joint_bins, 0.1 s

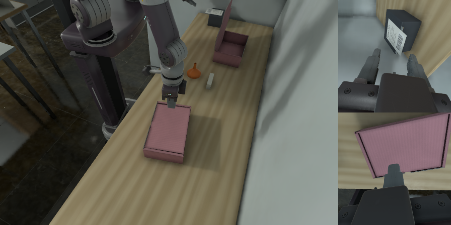R joints 25 22 31 100 0 27 -29, 389 -341 173, 0 0 -100, 7 -100 0, 0. L joints 80 50 31 81 -83 -57 -77, 324 611 145, 87 12 -49, -50 6 -87, 54. Torso joints 766. Base. Camera 492 -773 714, -15 58 -80, 97 26 0

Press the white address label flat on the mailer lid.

128 128 128 128 128 128 128 0 125 133 126 123 130 129 130 146 128 128 128 128
